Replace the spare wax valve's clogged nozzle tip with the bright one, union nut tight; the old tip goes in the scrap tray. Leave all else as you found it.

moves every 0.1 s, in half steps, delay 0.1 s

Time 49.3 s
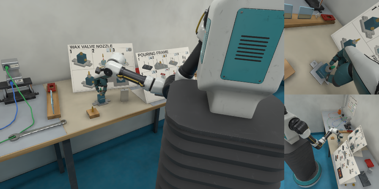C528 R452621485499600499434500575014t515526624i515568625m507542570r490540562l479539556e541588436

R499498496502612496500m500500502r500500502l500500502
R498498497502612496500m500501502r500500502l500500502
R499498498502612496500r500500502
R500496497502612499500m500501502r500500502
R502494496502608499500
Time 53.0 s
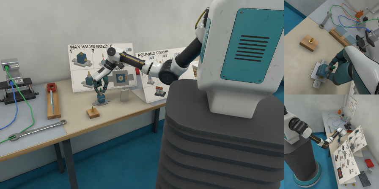C528 R451621485500600501423501436006t515532624i515561625m507545563r490543556l478542550e535574463

R503496498499428498500
R503496498499462498500
hold
hold
R503496498499504498500
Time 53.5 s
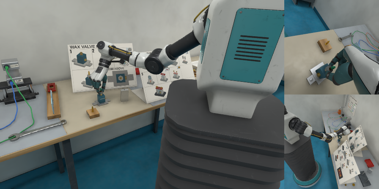C528 R452621485500600500455500411006t516532624i515561625m507545563r490543556l478542550e524566463

R502496499500516500500t500506498i501494498
R502496499500532500500t501500500i500501500
R503496498500560500500t501498500i500502500
R503496498500584500500t501496500i500504500
R502498496500600500500t500496500i499503500
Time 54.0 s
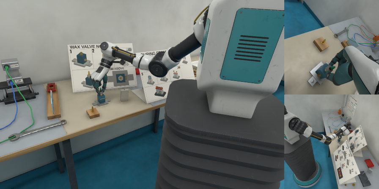C528 R452621485500600500431500428009t516530624i515563626m507545563r490543556l478542550e536574463

R502496496500608500500
R501496494500612500500t500499500i500501500
R499496496501610502500
R499498496501612502500i500502500m500498503r500498504l501498503
R500498497502610499500t500499501m500498507l500499503
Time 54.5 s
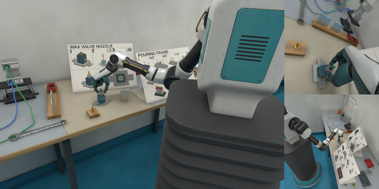C528 R452620485500600499401500513014t516527624i515566626m507545563r490543556l478542550e547586449

R500498497502612499500t499499501m499499508r500498507l501498505
R499498498502612499500m499500503r500500504l500499503
R499500496500610497500m500500502r500500504l501498503
R499498496500612497500m500500502l501499503
R500498497500614497500m500500504r500500502
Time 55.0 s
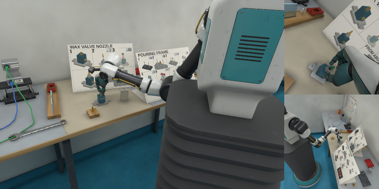C528 R452621485499600499454501589015t515526625i515568626m507543570r490541563l478539556e535586432

R500496497502612496500m500500502r500500502
R500496497502610496500m500500502l500500501
R499496496500610497500r500499501l500500501
R502494496500576497500m500501501
R503492498500534497500
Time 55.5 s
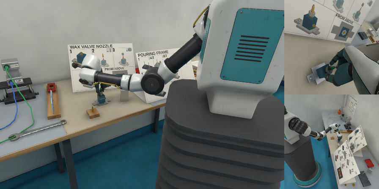C528 R451621485499600500545501589015t515526625i515568626m507543574r490541566l479539559e514571432

hold
hold
R502496496500500500500
hold
hold
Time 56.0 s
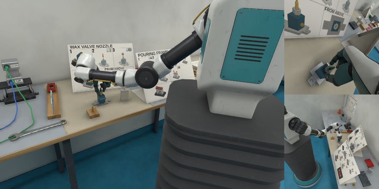C528 R452620485500600500552500585015t515526625i515568626m507544574r490540566l479539559e513571432

hold
Rt500505500i500495500
Rt500506500i500494500
Rt500506500i500494500
Rt500506500i501494500
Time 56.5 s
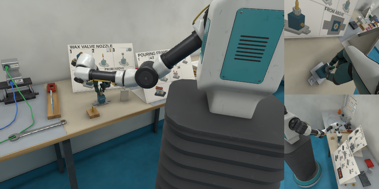C528 R452620485500600500552500585008t515531625i515563626m507544574r490540566l479539559e513571432

Rt500501500
Rt500506498i501494498
Rt501511496i502489496m500500497r500500497l500501498
Rt501516494i502485494l501500497
R500496497500498500500t501515495m500500497r500500497l501501497
R500496497500466500500t501515495m500500497r500500497l501501498
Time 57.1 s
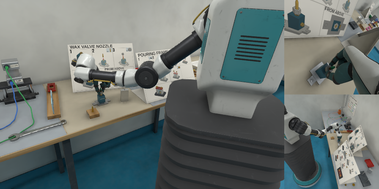C528 R452621485500600500552500586005t515533624i515561625m507544571r490540563l479539556e513571432

R500496497500424500500m500500497l501501498
R502496499501396502500m500500497r500500497l500500498
R502496499500386503500
R502496499501384502500t502514496m500500497r500501497l500500498
R500496497500384500500
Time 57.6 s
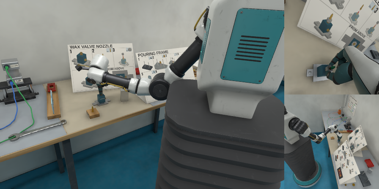C528 R452621485500600499472501596005t515533624i515562625m507544567r490540559l479540554e532585431

R500496497500384500500
R500496497500386500500m500500497r500501498l500501498
R500496497501386502500
R500496497500384503500
R500496497498384501500m500501499r500501499l500501500
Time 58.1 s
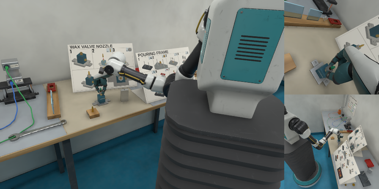C528 R452621485500600500404500528005t515533624i515561625m507544563r490542556l478541551e546587447

R500496497497388500500
R500496497497390500500
R502496496498388501500
R502496496498392501500
R502496496500400500500
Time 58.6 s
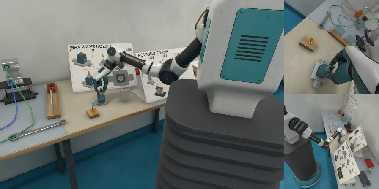C528 R452621485500600500422500437006t515533624i515561625m507545563r490542556l478542551e537575463

R502496496500410500500
R502496496498442501500
hold
R503496498500496500500
hold
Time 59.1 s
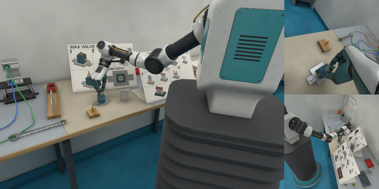C528 R451620485500600499455499411006t516532624i515561625m507545563r490542556l478542551e524566463

hold
R502496496502514499500t500508498i501493498
R502496496500534500500t501500500i500499500
R503496498500564500500t500498500i500502500
R503498498500588500500t501496500i500504500
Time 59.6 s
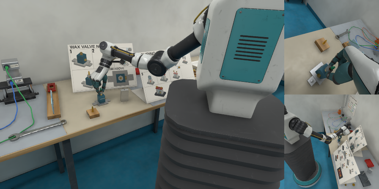C528 R451620485500600500436500423008t515531625i515562625m507545563r490542556l478542551e532571463

R503498498500602500500t501494500i500506500m500500502r500499502l500499501
R500496497500608500500t500495500i499506500m500497504r500497503l500500503
R499496496501608502500t500498500m499498507r500498506l500499504
R499496496501610502500i500501500m499499508r500499504
R500498497501610502500r500500503l501498505
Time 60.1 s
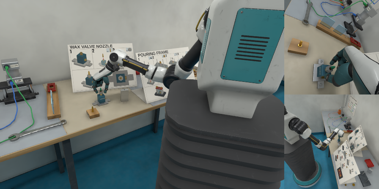C528 R452620485500600499400500504016t515525625i515570625m506543569r490540561l478541555e547585453

R499498498502610499500i500498500m500501504r500500502l501498503
R500498497502610499500m500500502r500500502l501499503
R500496497502612499500m500500502r500500502
R500498497502610499500r500500502
R498498497500610497500r500500502l500500501
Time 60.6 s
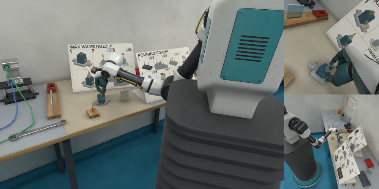C528 R452620485499600499445500584015t515526625i515568625m506543574r490540564l479539559e539587434

R499498498500610497500
R499496498500610497500
R500496497500612497500
R500494497500608497500
R503494498502574496500
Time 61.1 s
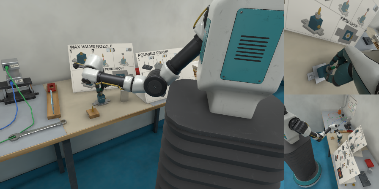C528 R451621485499600499528501596015t515526625i515568625m506543574r490540566l479539560e522579430

R503494498
hold
hold
R502494496500500500500
R500496497t499506500i500495500
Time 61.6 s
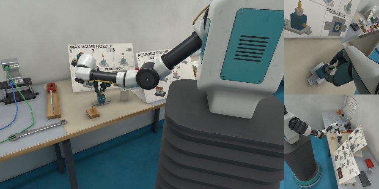C528 R452620485500600500549500587015t515526625i515568625m506543574r490540566l479539560e514572432

hold
Rt500506500i501494500
Rt500505500i500494500
Rt500503500i500494500
Rt501505498i501495498
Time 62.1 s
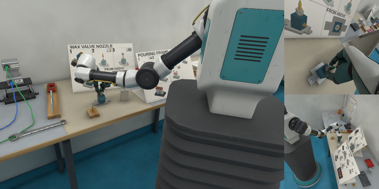C528 R452620485500600500549500587006t515531625i515562626m506543574r490540566l479539560e514571432

Rt501511496i502490496m500500497r500501498l500500498
Rt501516495i502486495r500500497l501500497
R500496497500496500500t501515495m500500497
R500496497500460500500m500500497r500500497l501501497
R500496497500418500500m500500497r500500497
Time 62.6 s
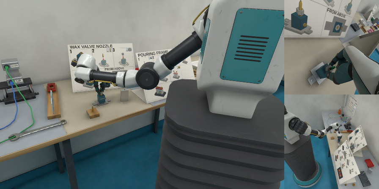C528 R451621485500600500541500591005t514533624i515562626m506543571r490540562l479539556e516573431

R503496498500392500500m500500497l500500498
R503496498501386502500m500500497r500500497l500500498
R502496499501386502500
R502496499500384500500m500500497r500501497l500501498
R502496499498386501500
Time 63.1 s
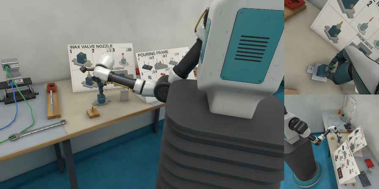C528 R452621485501600500448501585005t515533624i515562626m506544566r491540558l479540553e537587433

R502496499498386501500t501514496m500500497l500501498
R500496497500386503500m500501498r499501499
R500496497498386501500
R500496497498386501500
R500496497498390501500m500501499r500502499l500501499
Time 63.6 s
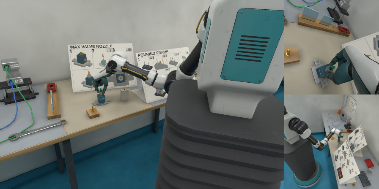C528 R452620485501600501400500503005t515533624i515562626m506545563r490541557l478541551e547585452

R500496497497390500500
R500496497497392500500
R500496497497396500500
R502496499498402501500
R500496497500416500500
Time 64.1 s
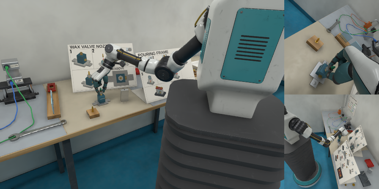C528 R452620485500600500436500423006t515533624i515561626m507545563r490543556l478542550e532571463

R500496497499450498500
hold
hold
R503496498500514500500t499513496i502488496
R502496496500534500500t500506498i501494498
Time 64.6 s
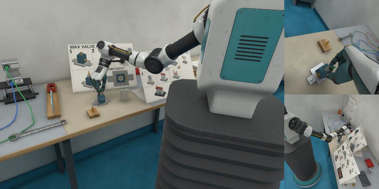C528 R451620485500600500452500412006t516532624i515561625m507545563r490543556l478542550e525566463

R502496496500564500500t500499500i500501500
R500496497500588500500t501497500i499503500
R503496498500602500500t501496500i499505500
R502496496500610500500t501494500i500506500m500500502r500499502l500499501
R502498496500612500500t500496500m500498507r500498506l501498505
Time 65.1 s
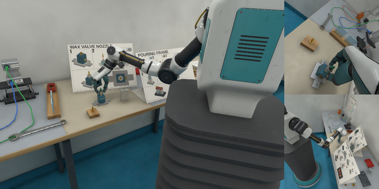C528 R452620485501600499406501467013t516527624i515566625m507545563r490543556l478542551e544580460

R499498496501610502500i500502500m500499505r500499504l500498504
R500498497503610500500m500499506r500497504l501498506
R500498497502612499500m500501504r500498504
R500498497502612499500l501500504
R500498497502612499500m500500502l500500502
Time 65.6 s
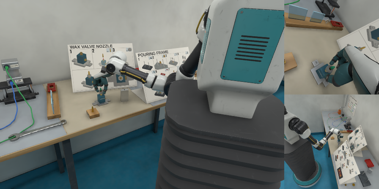C528 R452620485499600499414500550016t515525624i515569626m507544571r490539563l479539558e546588444

R500498497500612497500m500500502r500500502
R499498498500612497500
R499498498502612496500m500500502r500501501
R500498497502612496500r500501501
R500496497502610496500
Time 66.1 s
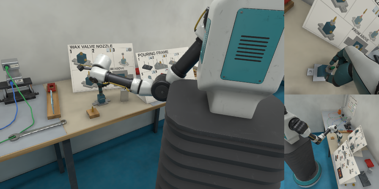C528 R451620485499600499502501600016t515525624i515569626m507544574r490540566l479539559e526581430

R500496497500606497500
R503492498500572497500
R505492497500532497500
hold
R503496498
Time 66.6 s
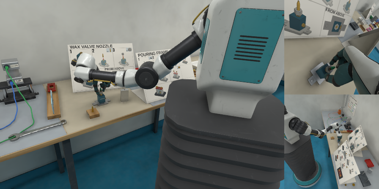C528 R452620485500600500551500586016t515525624i515569626m507544574r490540566l479539559e513571432

hold
Rt499505500i500494500
hold
Rt500505500i500494500
Rt500505500i500494500
